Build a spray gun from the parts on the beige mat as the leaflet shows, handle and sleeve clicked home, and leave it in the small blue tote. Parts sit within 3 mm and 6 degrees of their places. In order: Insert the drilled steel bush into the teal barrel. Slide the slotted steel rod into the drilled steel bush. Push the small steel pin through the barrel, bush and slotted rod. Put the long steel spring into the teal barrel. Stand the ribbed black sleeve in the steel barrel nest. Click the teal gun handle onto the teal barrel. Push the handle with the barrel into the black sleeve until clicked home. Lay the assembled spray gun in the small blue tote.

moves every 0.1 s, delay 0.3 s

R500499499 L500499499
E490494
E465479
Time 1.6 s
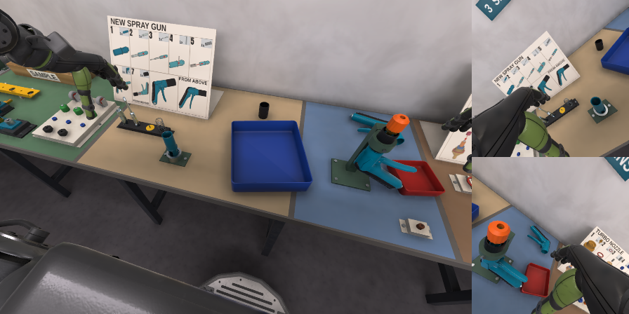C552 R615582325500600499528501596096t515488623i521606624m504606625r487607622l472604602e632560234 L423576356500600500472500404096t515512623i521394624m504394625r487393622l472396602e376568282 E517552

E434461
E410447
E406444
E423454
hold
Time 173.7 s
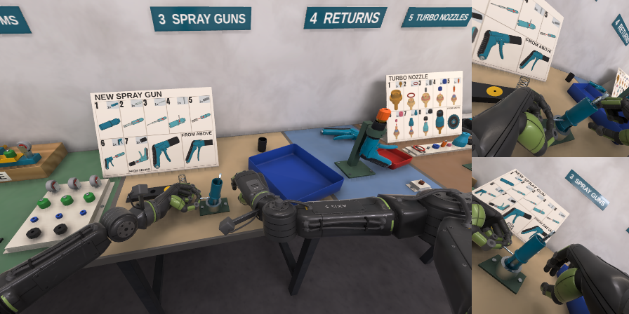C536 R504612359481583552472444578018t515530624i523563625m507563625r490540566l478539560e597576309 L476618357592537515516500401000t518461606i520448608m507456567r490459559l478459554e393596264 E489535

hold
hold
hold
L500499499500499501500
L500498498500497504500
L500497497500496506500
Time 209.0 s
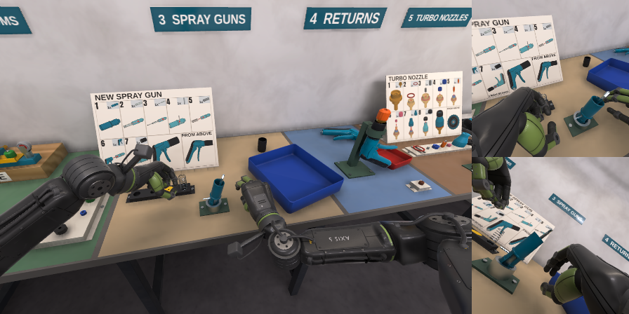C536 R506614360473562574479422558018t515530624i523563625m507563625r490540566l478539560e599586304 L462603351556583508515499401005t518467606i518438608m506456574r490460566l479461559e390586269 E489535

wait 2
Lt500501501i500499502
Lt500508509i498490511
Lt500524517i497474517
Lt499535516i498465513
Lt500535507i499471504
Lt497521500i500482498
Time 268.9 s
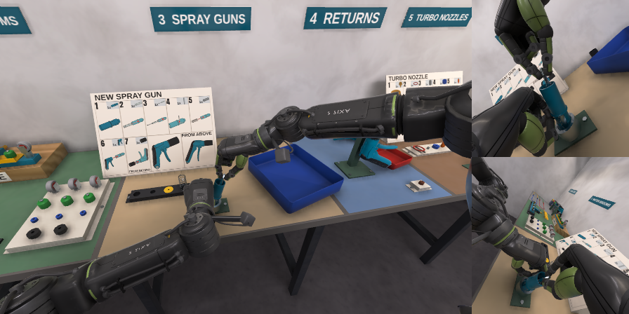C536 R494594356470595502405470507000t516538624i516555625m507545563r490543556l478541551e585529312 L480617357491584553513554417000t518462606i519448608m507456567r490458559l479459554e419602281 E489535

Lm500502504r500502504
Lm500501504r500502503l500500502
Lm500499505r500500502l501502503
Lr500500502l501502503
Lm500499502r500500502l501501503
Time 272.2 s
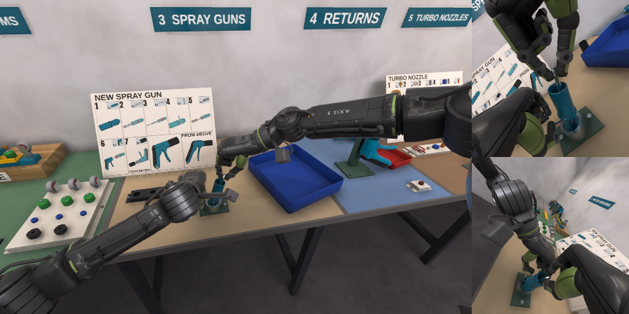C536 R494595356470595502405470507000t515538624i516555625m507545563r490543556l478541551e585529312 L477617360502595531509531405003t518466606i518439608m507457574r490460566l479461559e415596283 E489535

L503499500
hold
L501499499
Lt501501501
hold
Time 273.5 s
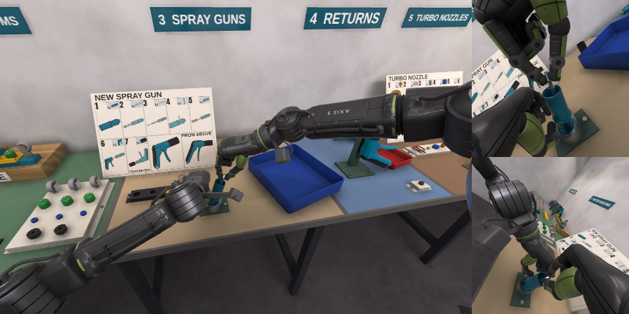C536 R494595356470595502405470507000t515538624i516555625m507545563r490543556l478541551e585529312 L479618360502595531509531405004t517467607i518439608m507457574r490460566l479461559e417596283 E489535

L502497500
L502499500
L502500499
hold
L500500499
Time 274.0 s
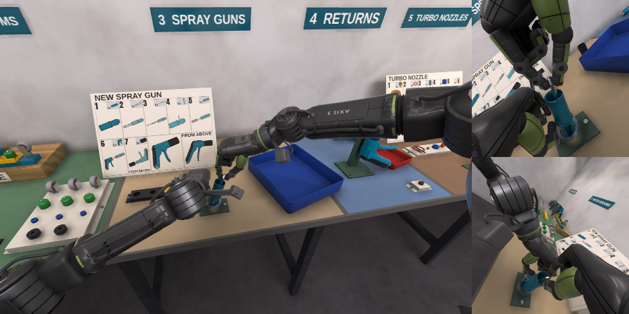C536 R494595356470595502405470507000t515538624i516555625m507545563r490543556l478541551e585529312 L480616361502595531509531405004t518467607i518439608m507457574r490460566l479461559e417595285 E489535

L499500499
L499501499
hold
hold
Rt502508498 L500501499
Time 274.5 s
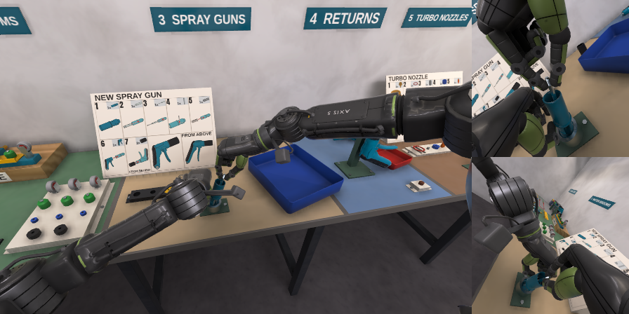C536 R494595356470595502405470507000t515538624i516555625m507545563r490543556l478541551e585529312 L480616360502595531509531405004t517467607i518439608m507457574r490460566l479461559e417595284 E489535

Lt501500500
L500501499
hold
L500501500
hold
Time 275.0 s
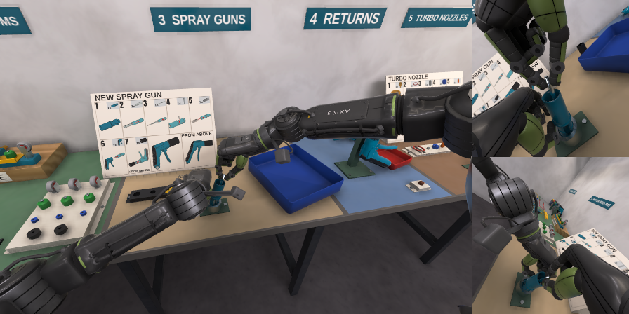C536 R494595356470595502405470507000t516538624i516555625m507545563r490543556l478541551e585529312 L480617360502595531509531405003t517466606i518439608m507457574r490460566l479461559e417595284 E489535

hold
Lt501501502
L500500499
L499499499
L499498499
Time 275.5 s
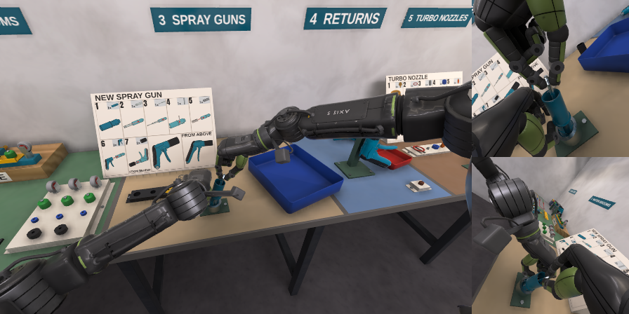C536 R494595357470595502405470507000t516538624i516555625m507545563r490543556l478541551e585529312 L481617361503595531509531405003t517466605i518439608m507457574r490460566l479461559e417595285 E489535

R500499499500499500500 L499497499
R500499499501497500500 L499496499
R500499498503492500500 L498497499t500501501
R500499498504488499500 L497498498t499500500
R500499499504486499500 Lt499500499
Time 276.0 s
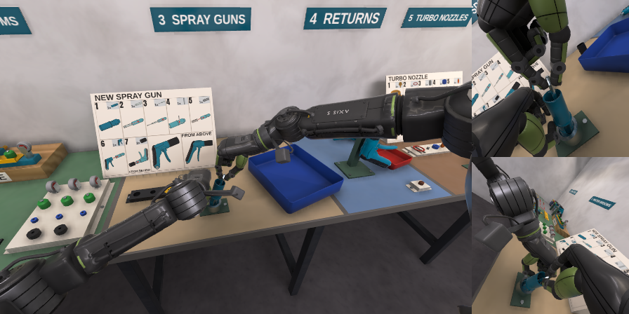C536 R494595357470595502405470505000t516538624i516555625m507545563r490543556l478541551e585529312 L480616360502595531509531405004t518467607i518439608m507457574r490460566l479461559e417595284 E489535

R499498499504485499500
R499499499504488500500 L499499499
R499499499503493500500
R500499498500500500500
R500498498498505500500
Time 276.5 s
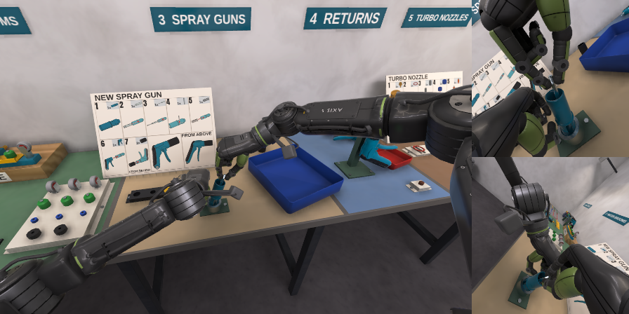C536 R494595357470595502406471480000t516538624i516555625m507545563r490543556l478541551e583533315 L479616360502595531509531405004t517467606i518439608m507457574r490460566l479461559e416595284 E489535

R500498499498506500500
R499499499499505500500
hold
R500499499
Rt500508497
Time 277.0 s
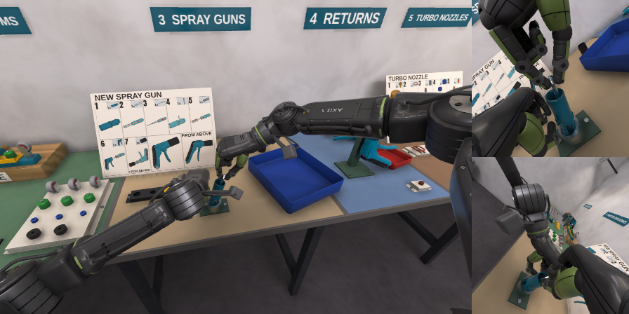C536 R494595356470595502405471485000t516538624i516555625m507545563r490543556l478541551e583533314 L479616360502595531509531405004t517467606i518439608m507457574r490460566l479461559e416595284 E489535

hold
hold
hold
L500499499
L501499499
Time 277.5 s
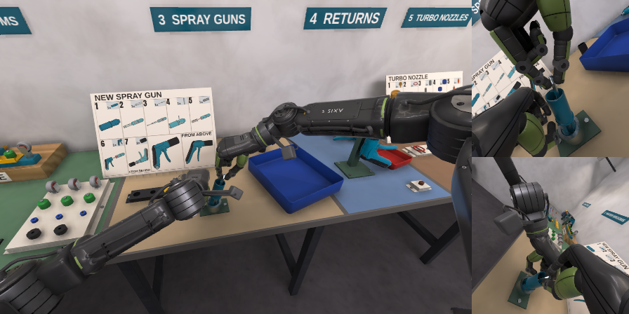C536 R494595356470595502405471486000t516538624i516555625m507545563r490543556l478541551e584533314 L479616360502595531509531405004t517467606i518439608m507457574r490460566l479461559e416595284 E489535

L502500499
L502500499
L501500499
L501500499
hold
L500500499
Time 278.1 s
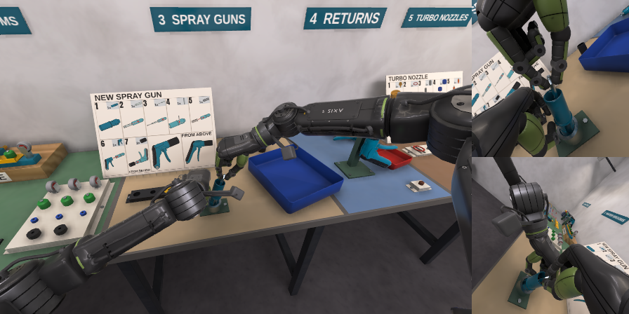C536 R494595356470595502405471486000t516538624i516555625m507545563r490543556l478541551e584533314 L480616360502595531509531405004t517467606i518439608m507457574r490460566l479461559e417595284 E489535

hold
L499501499
hold
L500501499
hold
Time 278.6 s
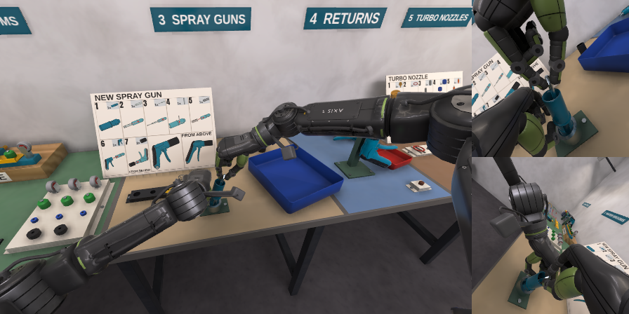C536 R494595356470595502405471486000t516538624i516555625m507545563r490543556l478541551e584533314 L480617360502595531509531405004t517467606i518439608m507457574r490460566l479461559e417595284 E489535

L500501500
Lt501501502
hold
L499501499
hold
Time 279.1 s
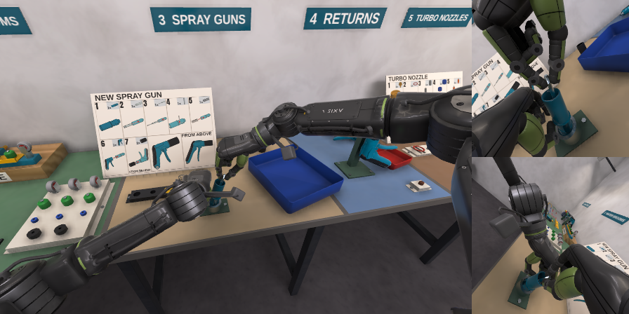C536 R494595357470595502405471486000t516538624i516555625m507545563r490543556l478541551e584533314 L480617360502595531509531405003t517466605i518439608m507457574r490460566l479461559e417596284 E489535

hold
hold
Lt500502503
Lt500503503
L499501499
hold
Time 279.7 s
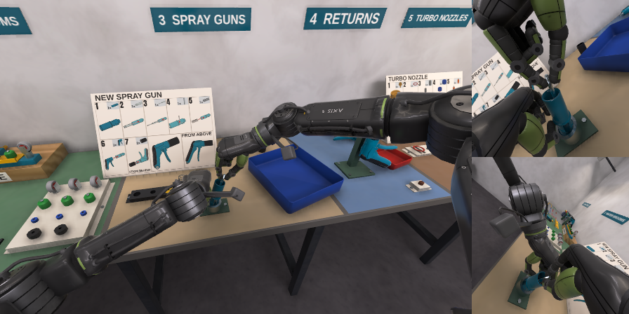C536 R494595357470595502405471486000t516538624i516555625m507545563r490543556l478541551e584533314 L480617360503595531509531405003t518466606i518439608m507457574r490460566l479461559e417596284 E489535

L498501499
hold
L498501499500500500500t500504502
L498502499t499504502
hold
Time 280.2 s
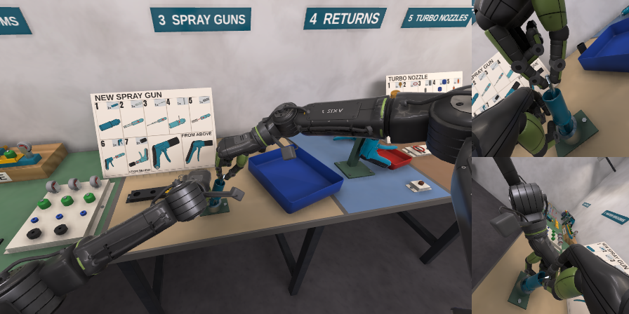C536 R494595357470595502405471486000t516538624i516555625m507545563r490543556l478541551e583533314 L480617360503595531509531405003t518466607i518439608m507457574r490460566l479461559e417596284 E489535

L499502499
hold
L500502499
Lt498503502
hold
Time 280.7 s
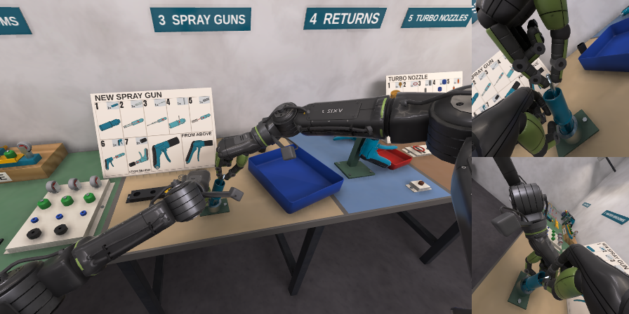C536 R494595357470595502405471486000t516538624i516555625m507545563r490543556l478541551e583533314 L480617360503595531509531405004t518467607i518439608m507457574r490460566l479461559e416596284 E489535

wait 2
Lt499503501
L500500500
L500498499
L499496499
L494493498t500502500
L489491497500500499500t500500499
L486489495500501496500t501498500
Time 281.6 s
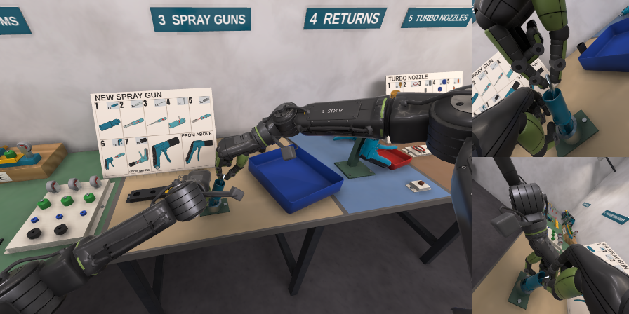C536 R494595357470595502405471486000t516538624i516555625m507545563r490543556l478541551e584533314 L480617360503595531509531405005t517468607i518439608m507457574r490460566l479461559e417596284 E489535

L484489494499501491500t501498500
L482488492498501484500t501498500e475500484
L481487491497501479500
L481486490497501476500
L482486490498501475500
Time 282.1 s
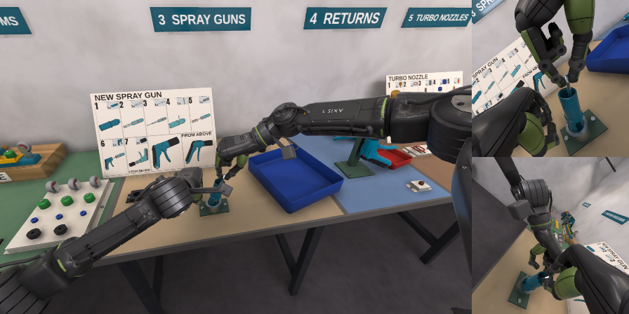C536 R494595356470595502405471486000t516538624i516555625m507545563r490543556l478541551e584533314 L474612358512595530511529405005t517468607i518439608m507457574r490460566l479461559e408595279 E489535

L484487491498502477500
L485488492498502479500
L489491494498501484500
L494495496499500490500
L498497498
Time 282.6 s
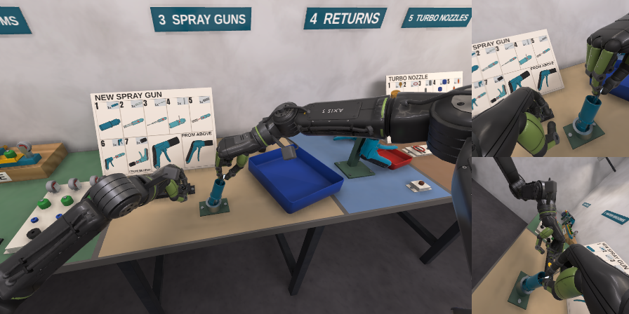C536 R494595356470595502405471486000t516538624i516555625m507545563r490543556l478541551e584533314 L467604353551582525519518403004t518467606i518439608m507457574r490460566l479461559e396598266 E489535

hold
L500499499500500500500
hold
hold
Rt499507498 Lt500503504i499496506
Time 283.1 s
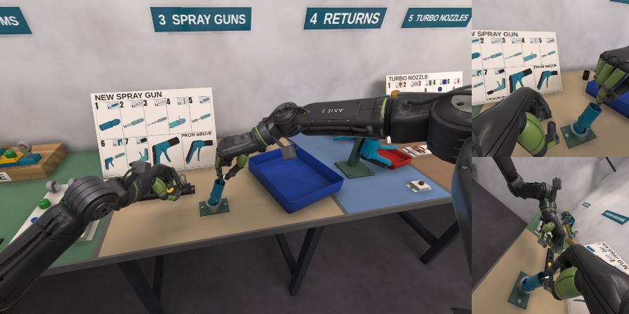C536 R494595357470595502405471486000t516538624i516555625m507545563r490543556l478541551e584533314 L464602352561575524521514403004t518467606i518439608m507457574r490460566l479461559e394598263 E489535

Lt500515514i497482515
Lt500530518i497466516
Lt499537512i499466509
Lt498530503i500475500
Lt498517498
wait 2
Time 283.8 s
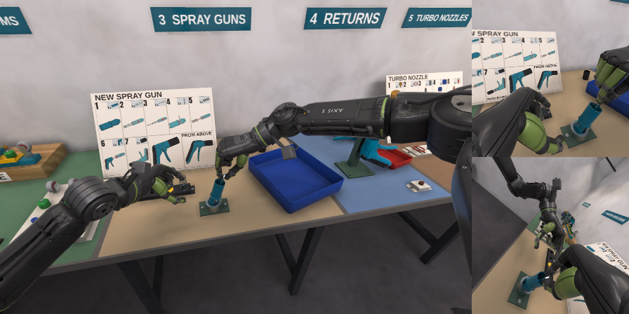C536 R494595356470595502405471486000t515538624i516555625m507545563r490543556l478541551e584533314 L464602352561575524521514403057t517501625i515401626m507457574r490460566l479461559e394598263 E489535

L500500499500501499500t499494501i500505501
Rt501508498 Lt499489501i500512501
L501501499499500497500t500485501i500512501
L502502499499500495500t500488500i500508499
L502503499500500495500t500488500i500509499e498502496
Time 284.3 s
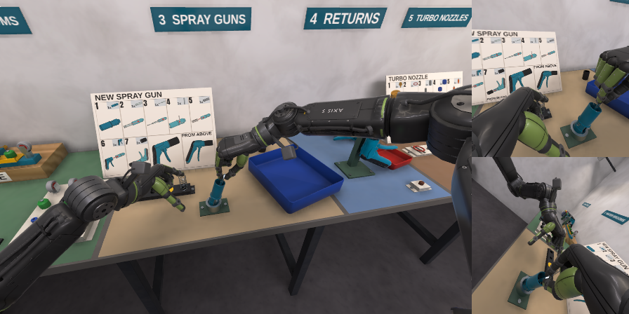C536 R494595356470595502405471486000t515538624i516555625m507545563r490543556l478541551e584533314 L464603352562575523520514403065t515508624i515400625m507457574r490460566l479461559e394599263 E489535

L501504499500500495500t500487500i500511500
L501504499499500494500t500487500i500513500
L502503499499501494500t500489500i500512500
L502503499500501495500t500491500i500512500
L502503499500500495500t500492500i500512500
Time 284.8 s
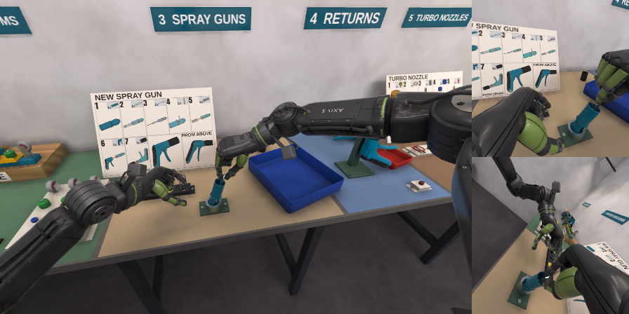C536 R494594356470595502405471486000t515538624i516555625m507545563r490543556l478541551e584533314 L465604352568570523521511403035t515488625i515418625m507457574r490460566l479461559e394600261 E489535

L502503498499500494500t500491500i500512500
L502503499499500494500t500490500i500505500
L502504499500500494500t500496500i500505500
L502503499500500495500t500496500
L502503499499501495500t500498499i500504499
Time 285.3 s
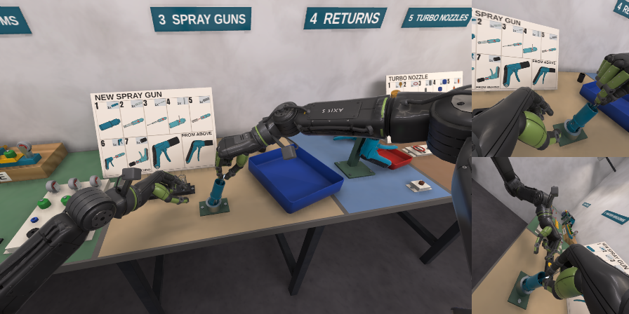C536 R494594357470595502405471486000t515538624i516555625m507545563r490543556l478541551e584533314 L466606351575562521521507403012t515473625i515436626m507457574r490460566l479461559e394603258 E489535

L502504499499501494500t500493498i501508498m500500498r500500498l500500498
L502504499500500494500t500498500i501500500m500500501r500500501l500500501
L502503499500500495500i500498501r500500501l500500501
L502503498499500495500l500500501
L502503499499500494500
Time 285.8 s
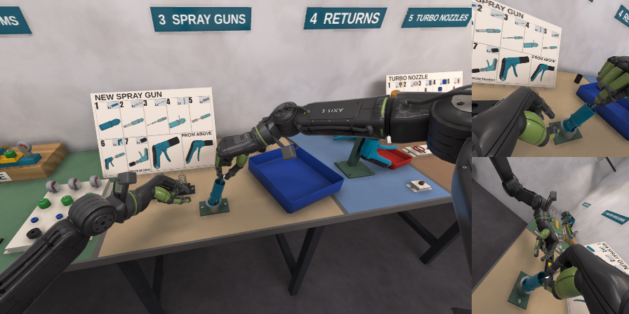C536 R494594357470595502405471486000t515538624i516555625m507545563r490543556l478541551e584533314 L467608351582554520521504402001t515466623i516443624m507457573r490460565l479461559e395605256 E489535

L502503499500501495500
L502503499500501495500
L502502499
L501501499500500498500
L501500499500500499500
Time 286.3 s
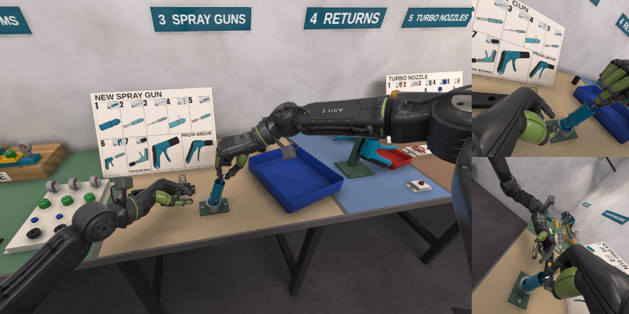C536 R494594357470595502405471486000t515538624i516555625m507545563r490543556l478541551e584533314 L469610351587546519521501402003t515467624i516440626m507457575r490460566l479461560e395607254 E489535

hold
hold
hold
hold
hold
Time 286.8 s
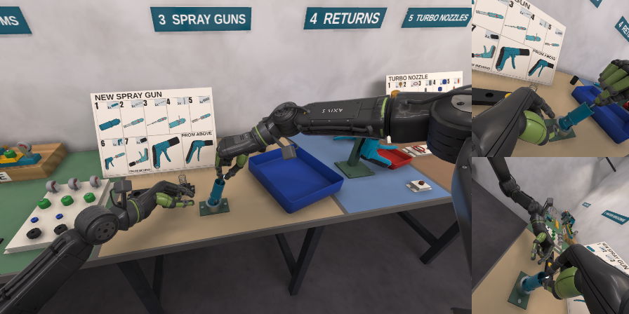C536 R494594357470595502405471486000t515538624i516555625m507545563r490543556l478541551e584533314 L469611351588544519521500402003t515467624i516440626m507457575r490460566l479461560e396608254 E489535

hold
L502499499
Rt502508497 L504499499
L507500499
L509500500
L511501500
L511501500
L511501499
L510501499
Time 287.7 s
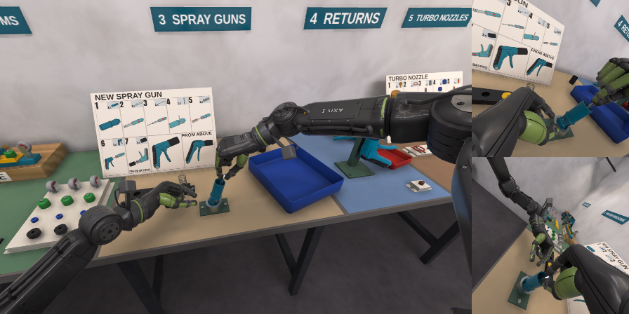C536 R494594357470595502405471486000t516538624i516555625m507545563r490543556l478541551e584533314 L472611351588544519521500402003t515467624i516440626m507457575r490460566l479461560e398609255 E489535

L507501500
L505500500
hold
hold
hold
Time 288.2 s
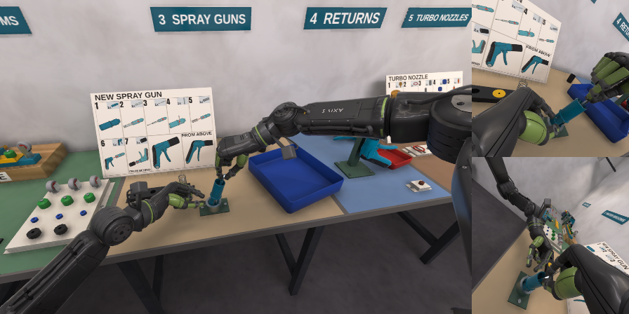C536 R494594357470595502405471486000t516538624i516555625m507545563r490543556l478541551e584533314 L477612352588544519521500402003t515467624i516440626m507457575r490460566l479461560e401611257 E489535

L501499499
L502499500
L504500500
L506500500
L506500500
L505500500
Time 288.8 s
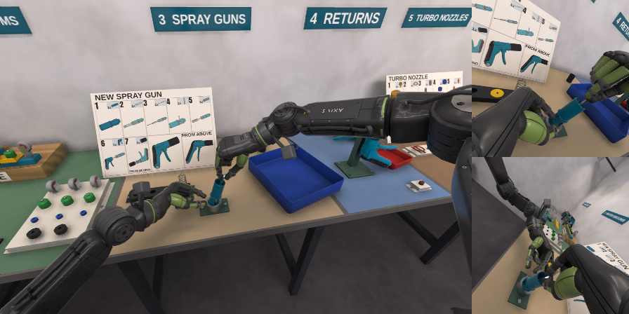C536 R494594357470595502405471486000t516538624i516555625m507545563r490543556l478541551e584533314 L478612352588544519521500402003t515467624i516440626m507457575r490460566l479461560e402612257 E489535

L503500500
L501500500
L500500499
L500500499
L500501499
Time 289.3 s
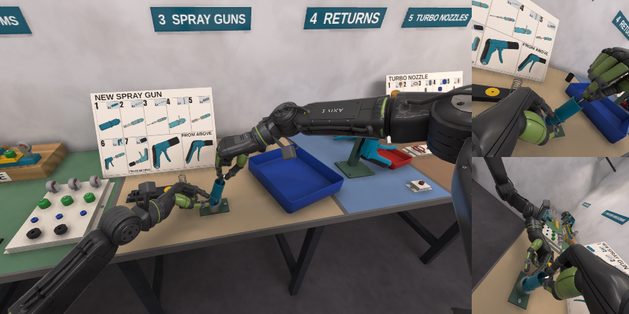C536 R494594357470595502405471486000t516538624i516555625m507545563r490543556l478541551e584533314 L480613352588544519521500402003t515467624i516440626m507457575r490460566l479461560e404612258 E489535

Li499499500
L500501499
L500501500i499498500
hold
Li499497500
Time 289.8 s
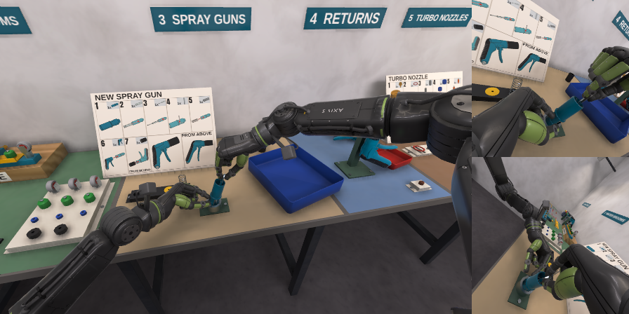C536 R494594357470595502405471486000t516538624i516555625m507545563r490543556l478541551e584533314 L480614352588544519521500402003t515467624i516441625m507457575r490460566l479461560e404613258 E489535

Li499496501
hold
Li499495501
hold
Rt500508498
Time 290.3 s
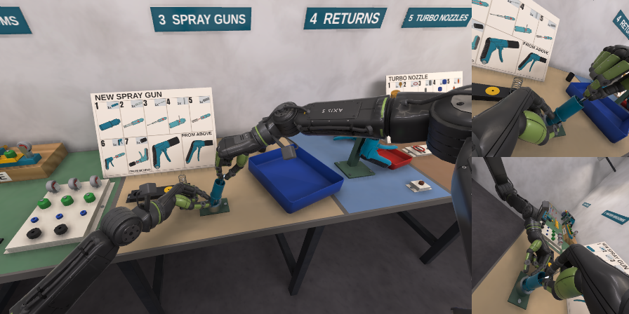C536 R494594357470595502405471486000t516538624i516555625m507545563r490543556l478541551e584533314 L480614353588544519521500402002t515467624i516442625m507457575r490460566l479461560e404613258 E489535

hold
L499499500i499494502
L498498500
L497497500
L499497501
L501496501i499500500
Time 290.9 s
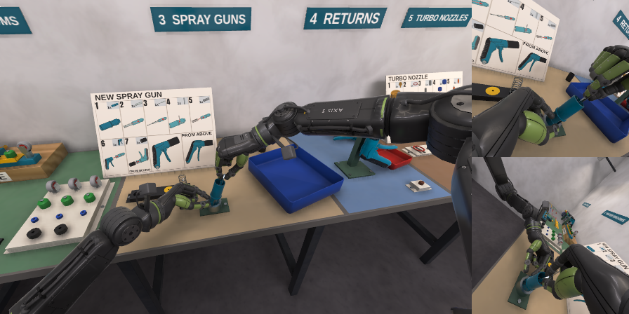C536 R494594357470595502405471486000t516538624i516555625m507545563r490543556l478541551e584533314 L480614353588544519521500402003t515467624i516441625m507457575r490460566l479461560e404612258 E489535

L502497500i500503499
L502499500
L502500499i500502499
L501500499i500501500
hold
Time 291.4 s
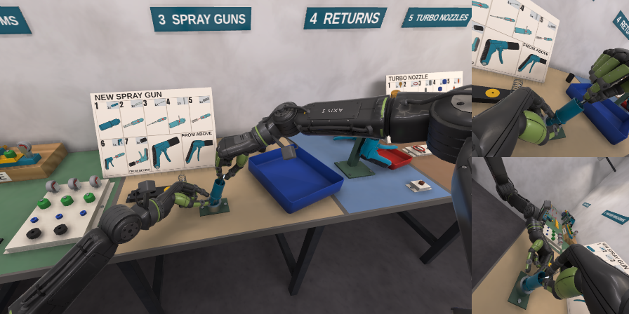C536 R494594356470595502405471486000t515538624i516555625m507545563r490543556l478541551e584533314 L480613353588544519521500402004t515467624i515439626m507457575r490460566l479461560e404612259 E489535

L500500499
L500500499
L500501499
hold
L501500499
L501500499
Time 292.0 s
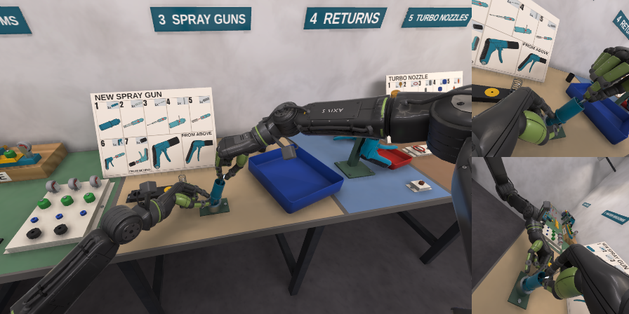C536 R494594357470595502405471486000t515538624i516555625m507545563r490543556l478541551e584533314 L480614353588544519521500402004t515467624i515439626m507457575r490460566l479461560e404612258 E489535

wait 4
R500498499
Li500500499
R499498499
hold
hold
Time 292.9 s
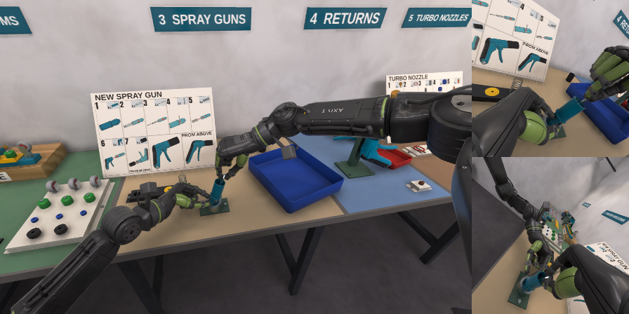C536 R494594357470595502405471486000t515538624i516555625m507545563r490543556l478541551e584533314 L480614353588544519521500402003t515467624i515440626m507457575r490460566l479461560e404613258 E489535

R500498499
Li500500501
R500498498
hold
R500498499
hold
